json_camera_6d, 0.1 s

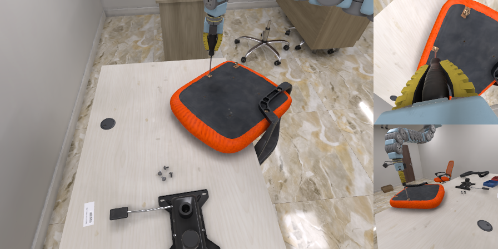R 116 -351 1073, 1 62 78, 99 12 -11, 17. Base. Camera 854, -2 -63 -78
{"arm": {"position": [0.116, -0.351, 1.073], "rotation": [0.162, -0.773, 0.613, 0.987, 0.120, -0.109], "gripper": 0.017}, "base": [0.000, 0.000, 0.000]}

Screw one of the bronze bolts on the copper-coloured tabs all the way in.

{"arm": {"position": [0.116, -0.352, 1.073], "rotation": [0.162, -0.774, 0.612, 0.987, 0.120, -0.109], "gripper": 0.004}, "base": [0.000, 0.000, 0.000]}
